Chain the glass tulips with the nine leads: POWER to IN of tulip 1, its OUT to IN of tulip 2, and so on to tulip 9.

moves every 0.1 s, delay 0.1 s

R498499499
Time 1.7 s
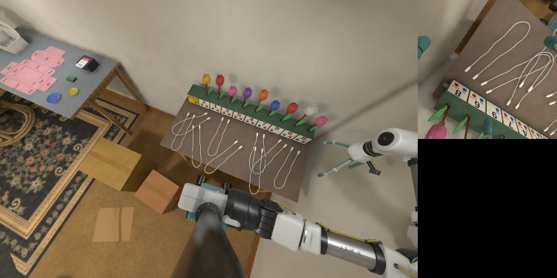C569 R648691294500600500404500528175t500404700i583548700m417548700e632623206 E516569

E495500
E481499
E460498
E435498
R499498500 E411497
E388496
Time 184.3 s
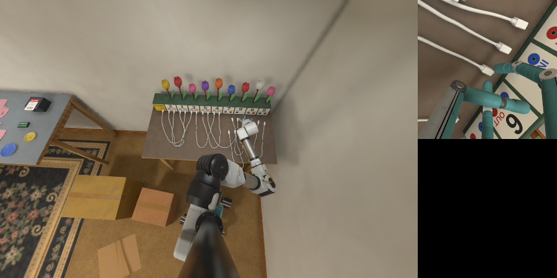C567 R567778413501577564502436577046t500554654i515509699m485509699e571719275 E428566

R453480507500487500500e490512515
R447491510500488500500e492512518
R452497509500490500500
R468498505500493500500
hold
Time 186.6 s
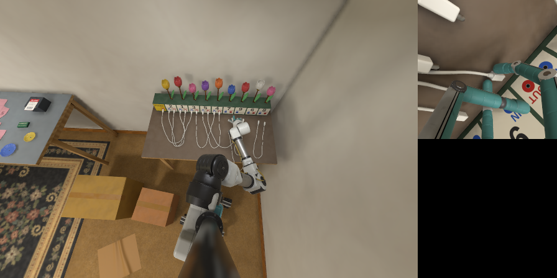C567 R547786417490576564488436575042t500554654i512507699m487507699e563728278 E428566

Ri492495497m509495497
Ri492495497m509495496
Ri491496497m510495496
Rm510496496
Ri489498496m511498496
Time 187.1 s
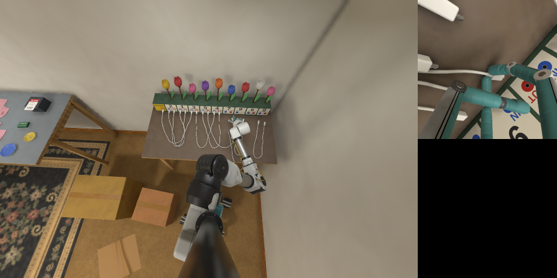C567 R548786417490576564488435575035t500554654i509504698m492504698e563728279 E428566

Ri489499496m511499496
Ri488500496m512500496
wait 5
R498500500
hold
hold
R498488501500501500500
R499475501500503500500
R502461502500505500500
R509456501500507500500
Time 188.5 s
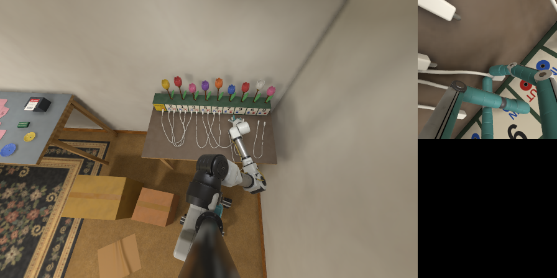C567 R547784417491576564489436576036t500554654i508505698m491505698e563728279 E428566

R525464499500508500500
R542477498500508500500
R555489497500508500500
R561496496500508500500
R559501499500508500500
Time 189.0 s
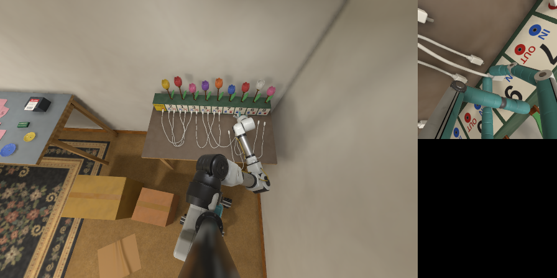C567 R559772417497577564497436577036t500554654i508505698m491505698e568724278 E428566

R553506503500508500500
R537514510
R522518515500503499500
R508516513
R502509508
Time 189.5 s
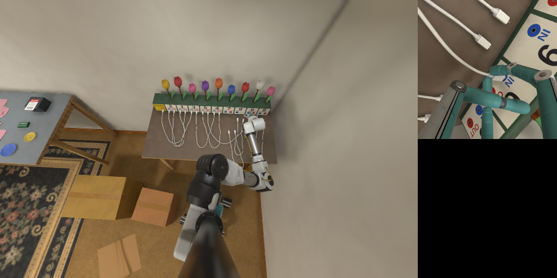C567 R579776419502577564504436577036t500554654i508505698m491505698e570721281 E428566

hold
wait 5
R498498499
hold
hold
hold
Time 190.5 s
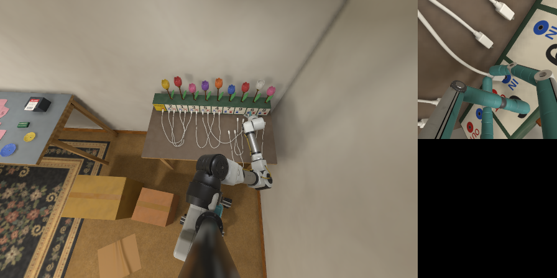C567 R579778421503577564503436577036t500554654i508505698m491505698e570722282 E428566

hold
R499499502
R499498505
R499497509
R499497512
R499496514
R499495516
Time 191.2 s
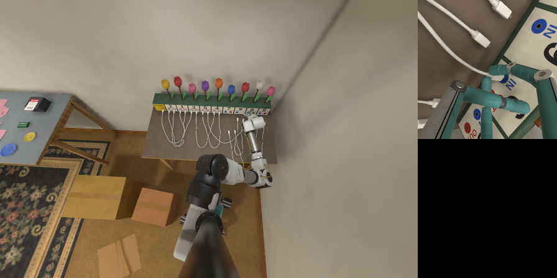C567 R580778424503577564503436577035t500554654i509503698m492503697e570722285 E428566

R499495518
R499495518i488505498m511505498
R498497516i489507498m511506498
R497497510i491510500m511508499
R497499498i492514501m511512500
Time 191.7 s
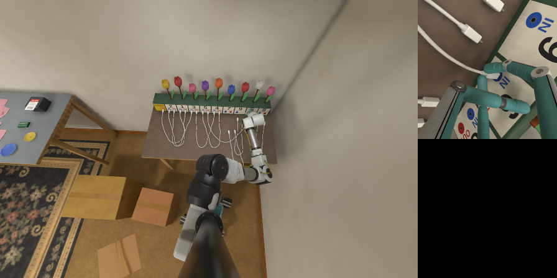C566 R580777429503577563504437577036t500554654i508495695m491495696e571721291 E428566

R498502487i488509499m513508499
R498502486i488507498m513507498
R498500490
hold
hold
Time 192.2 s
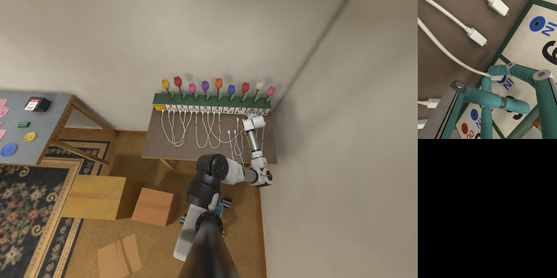C566 R580778425503577564503436577035t500554654i508504698m491504699e570722286 E428566

hold
hold
hold
Ri507504500m493504500
Ri512507500m487507500
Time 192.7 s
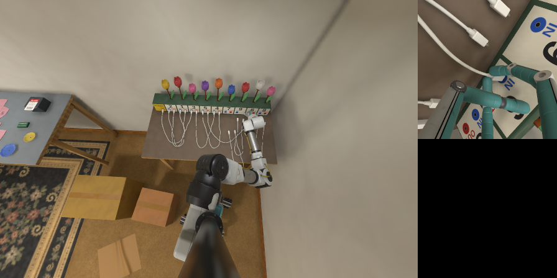C567 R579778424503577564503436577036t500554654i508505698m491505699e570722284 E428566

Ri513507499m487507499
Ri506503501m494503501
Ri499498501m503498501
Ri496497502m505497501
hold
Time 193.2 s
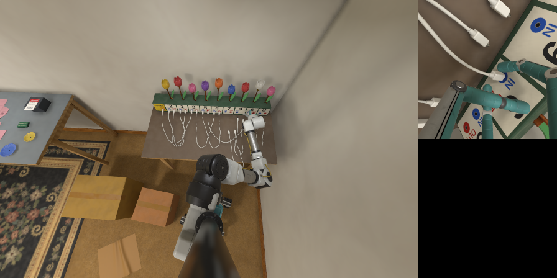C567 R580778424503577564503436577053t500554654i519512699m480512699e570722284 E428566

Rm502499500
hold
hold
R497487493500499500500
R492477485500498500500
R480476469500497500500
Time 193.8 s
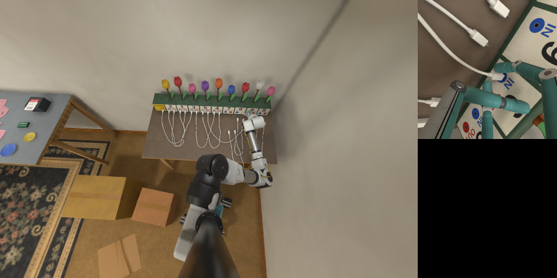C567 R579776423503577564503436577047t500554654i516509700m484509699e570721284 E428566

R467484455500496500500e494501460
R457492445500495500500e487506451
R452496442500495500500
R451498441500495501500
R452499442500495501500
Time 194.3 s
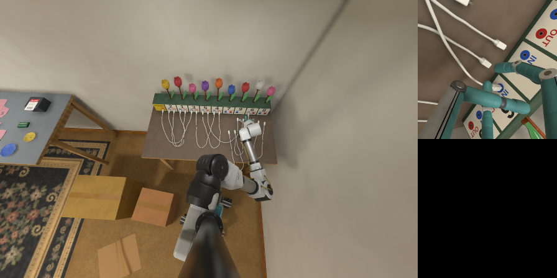C567 R566771404499577564499436577047t500554654i516509700m484509699e568721268 E428566

R457499448500495501500
R464498457500496500500
R476498473500497500500
R487499486
hold
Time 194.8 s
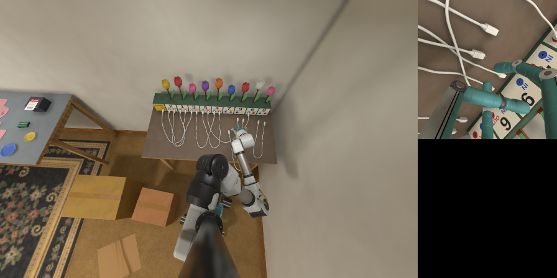C566 R551771388496577564495436576047t500554654i516509700m484509699e560722250 E428566

hold
hold
hold
R499509499
R499519500
R499529500500499500500
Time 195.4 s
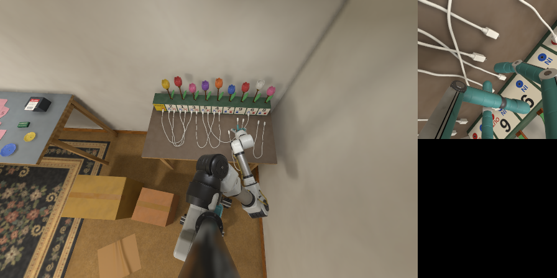C566 R551771387495577564495436576047t500554654i516509700m484509699e560722249 E428566

R500532500
R499531500
R499526499
R499517499
R499509499
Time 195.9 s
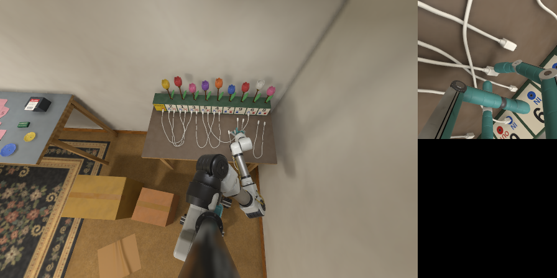C566 R551784387494577564494436576047t500554654i516509700m484509699e556725249 E428566

hold
hold
hold
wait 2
Ri492495498m507496499
hold
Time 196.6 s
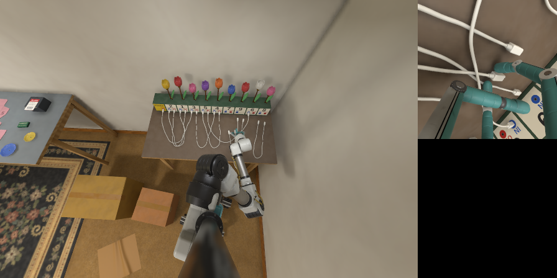C566 R551787387495577564494436576047t500554654i516509700m484509699e555726249 E428566

Ri492496498m507496498
Ri493496498m507495498
Ri493496498m508495498
Ri493495498m507496498
Ri492495497
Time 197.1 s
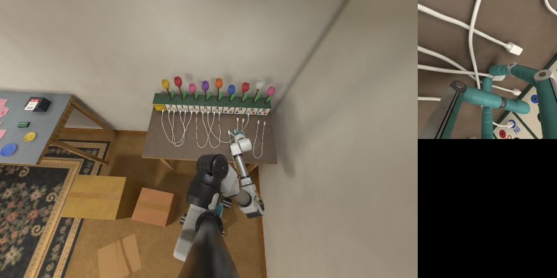C566 R551786387495577564494436576036t500554654i508504698m491504698e555726249 E428566

Ri491496497
Ri490496496
Ri490497496
Ri489497496
Ri489498496
Rm506498498
Ri488499496
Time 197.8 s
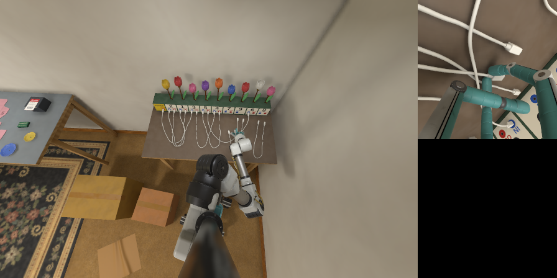C566 R551786387495576564494436576035t500554654i508504698m491504698e555726249 E428566

R499493501
R499480505500501500500
R502466511500502499500
R507457516500503499500
R520461521500504499500e521494525
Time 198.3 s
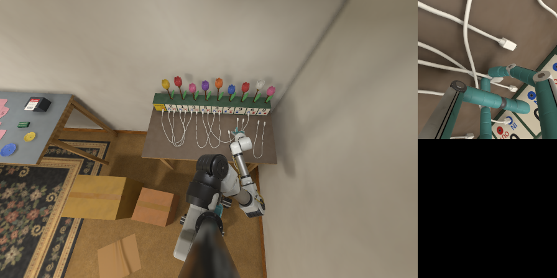C566 R551782388495577564495436576035t500554654i506505698m489502699e557725250 E428566

R536473527500504500500e525491530
R551486531500504500500
R559494533500505500500
R562496533500505500500
R563497533500505500500e522488537
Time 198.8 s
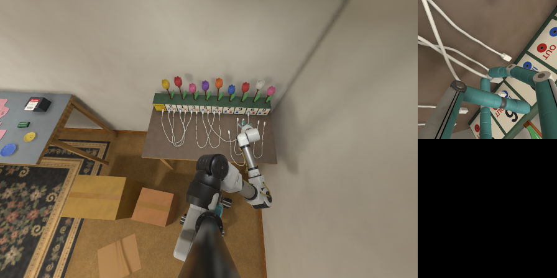C566 R563772398499577564498436577035t500554654i506505698m489502699e566721261 E428566

R558500534500504499500e511499540
R550505536500504499500e504505544
R535512537e499508544
R521517536
R509516528
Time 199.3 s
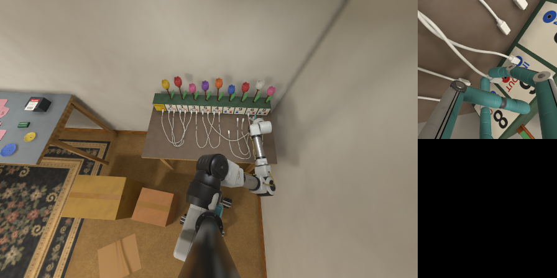C566 R588774414502577564503436577036t500554654i505506698m489502699e571719276 E428566

R502510517
hold
hold
hold
hold
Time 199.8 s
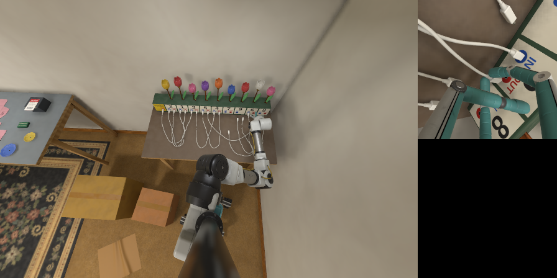C567 R591778421503577564503436577036t500554654i505506698m489502699e570721283 E428566

hold
R499499499501499500500
R498499499502493500500
R498500499504488500500
R498499499504489500500
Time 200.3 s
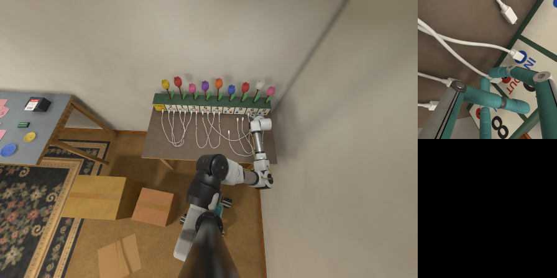C567 R591779421503577564503436577036t500554654i505506698m489502699e571721283 E428566

R499499499503493500500
hold
hold
hold
hold
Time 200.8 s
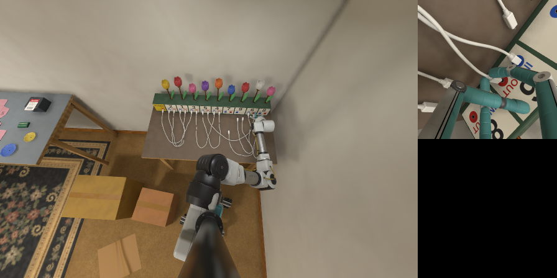C567 R590779421495574567494433574036t500554654i505506698m489502699e573718281 E428566

R499498500i491489497
Ri487485495m507499498
R499498501i485483493
R499498501i481488491m506499498
R499498502i482497491
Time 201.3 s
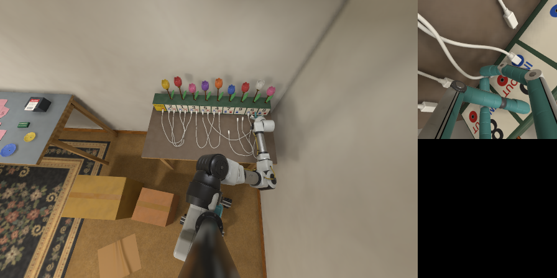C567 R590779421495574567494433574037t500554654i499490695m489502698e573718282 E428566

R499498503i488510495m506498498
R499498503
R498498503
R498499502500503500500
R497499502500507500500
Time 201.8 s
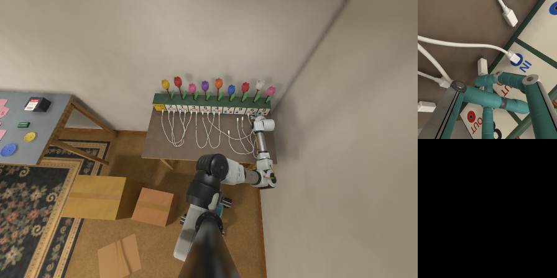C567 R590778422495574567494433574040t500554654i487493688m492506698e573718283 E428566

R497499502500509500500
R497498502500510500500
R498498501500508500500i523512511m504495498
Ri524511511m505496498
Ri524511511
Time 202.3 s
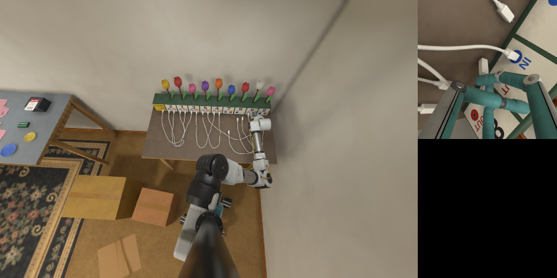C567 R590778423502574567502433574038t500554654i488494689m493506698e570722284 E428566

Ri520513509m502495499
Ri507508505m501495499
Ri504508504m502495498
Ri498505501m502495498
Ri497504500
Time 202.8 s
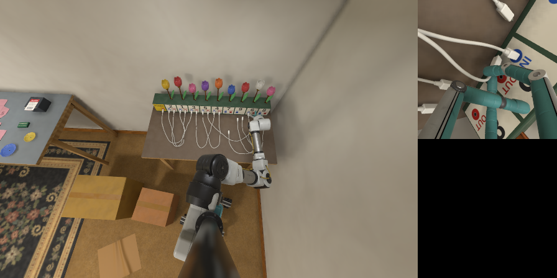C567 R590778423503574567504433574032t500554654i504497697m498509698e569723284 E428566

Ri497503500
Ri505507503m491497502
Ri512512503m487500502
hold
hold
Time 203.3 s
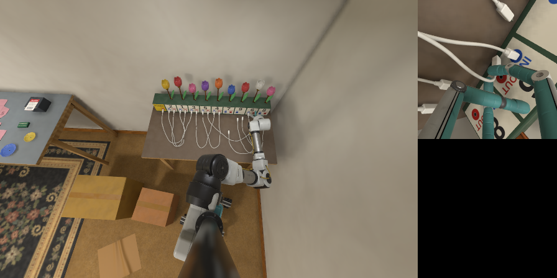C567 R590778423503574567504433574040t500554654i510505699m488508700e569723284 E428566

Ri504503500m498500500
Ri504502500
Ri504503500
hold
Ri500501500
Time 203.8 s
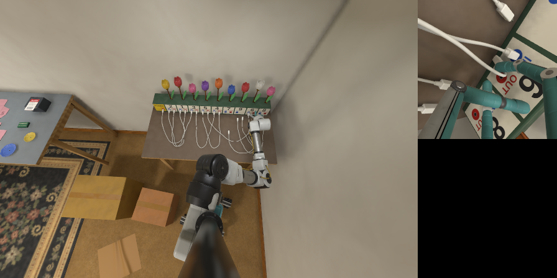C567 R590778423503574567504433574048t500554654i518510699m485509700e569723284 E428566

Ri496499501
Ri494498501
Ri494497500
hold
Ri501500500
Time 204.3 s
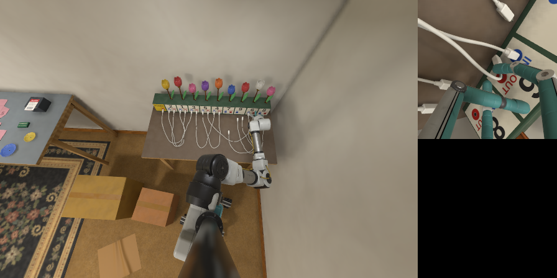C567 R590778423503574567504433574044t500554654i512508700m485509700e569723284 E428566

Ri503501500
Ri503502500
hold
hold
hold
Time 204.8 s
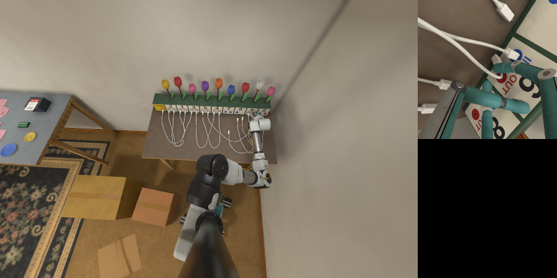C567 R590778423503574567504433574046t500554654i515508700m485509700e569723284 E428566

R500494498499494499500
R501489497499489499500
R503485495498484499500e521476505
R503484495498483500500e516481508
R503484495498482500500e511487511
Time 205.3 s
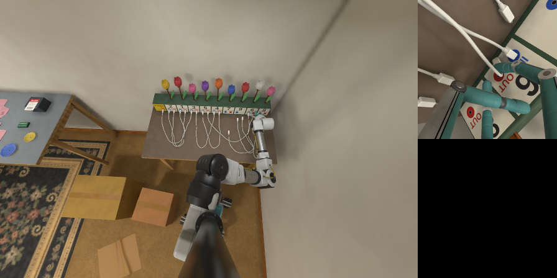C567 R590776422496575566494434575046t500554654i515509700m485509700e573718284 E428566

R503485496498482500500e507491514
R502489497499487500500e504495512
R501492497e502497510
R499496498
hold
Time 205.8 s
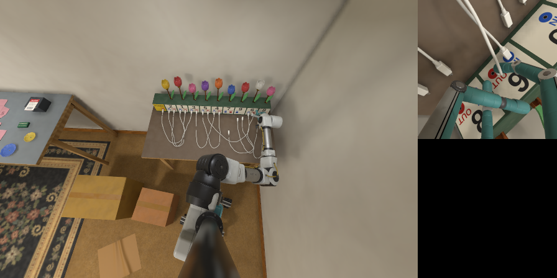C567 R591772421484576563481436574046t500554654i515509700m485509700e576714286 E428566

hold
hold
Ri516509500m484510500
Ri524514504m476514504
Ri525514503m476514503
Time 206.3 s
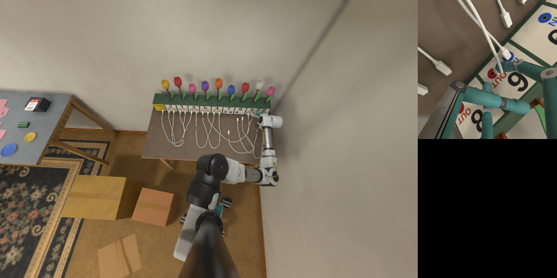C567 R591772421484576563480436574059t500554654i523513700m476514700e576714286 E428566

Ri523514501m477513501
Ri519511498m481511498
Ri517510497m483510497
Rm490506497
Rm494503498
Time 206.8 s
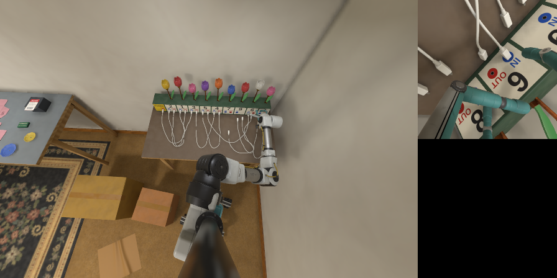C567 R591772421484576563480436574107t500554654i555532701m445532701e576715286 E428566

Ri502501499m493505498
Rm491506498
Rm490508498
Rm490509498
Rm490510498
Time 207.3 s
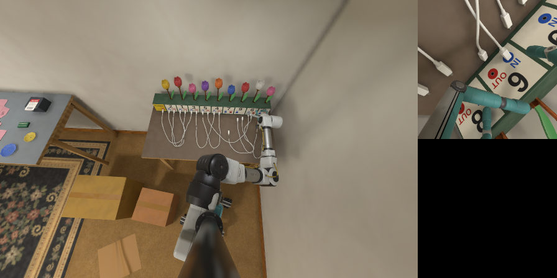C567 R591772421484576563481436574115t500554654i560535699m440534699e576715286 E428566

Rm490511499
Ri479488500m497504500
Ri475486501m499501501
Ri477487500m523487500
Ri482489500m524487500
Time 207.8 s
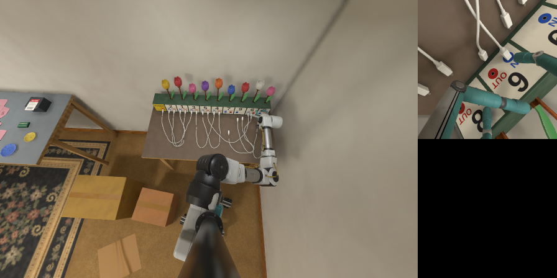C567 R591772421485576563481435574099t500554654i540523700m441533700e576715286 E428566

Ri483490500
Ri483490500
R499498499
hold
hold
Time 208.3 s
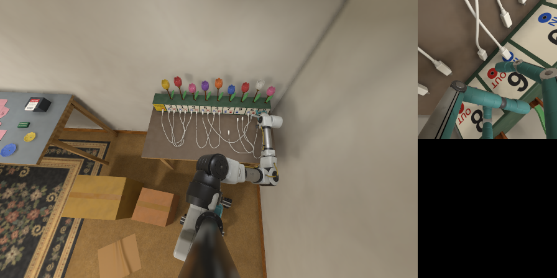C567 R591772421484576563480436574063t500554654i516510700m464521700e576715286 E428566

hold
R498500499497505505500
R498501499495511510500
R498502499493515513500
R498503499492517514500
R498502498492518515500
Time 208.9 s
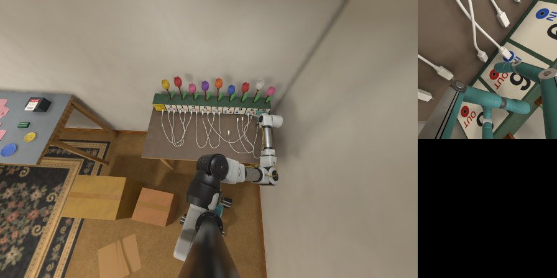C567 R591773421483578561492438578063t500554654i516509700m464521700e575715287 E428566

R498502498492518515500
R497502498492518515500
R497502499492517515500
R498503500492517515500
R498503500492517515500
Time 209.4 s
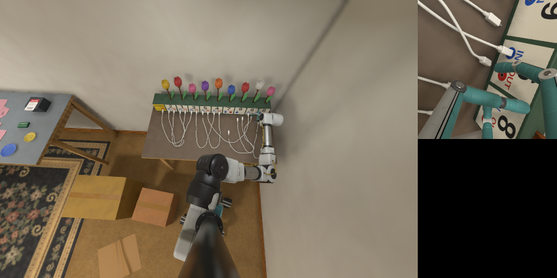C567 R590774420481581556525449582063t500554654i516509700m464521700e574716291 E428566

R497504500493517514500
R496506500493515512500
R494511501495510508500
R492516502
R490520502
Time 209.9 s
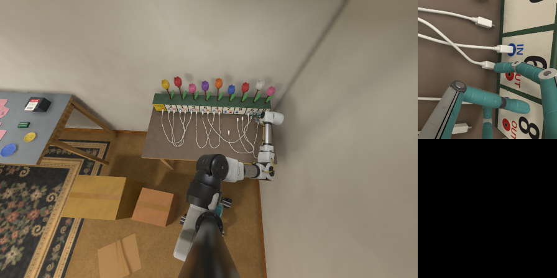C567 R589777420478582552550464579063t500554654i516509700m464521700e573718295 E428566

R489520503
R492514502
hold
Rm502498500
Rm507495500
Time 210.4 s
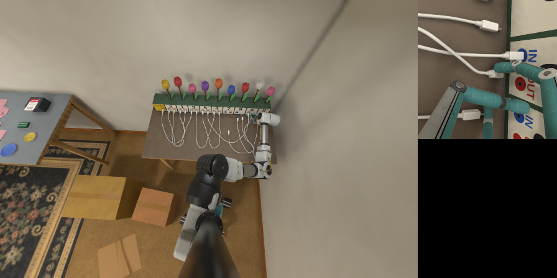C567 R587784421478583552552465578062t500554654i516509700m465522699e570720296 E428566

Rm510493499
Rm511492498
Rm510493497
Rm509495497
hold
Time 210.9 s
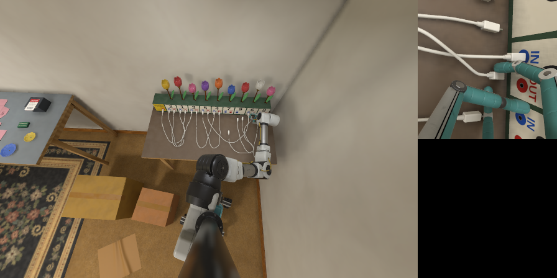C567 R586785421478583552552465578053t500554654i516509700m477515698e570720296 E428566

hold
hold
R498497499
hold
hold
hold
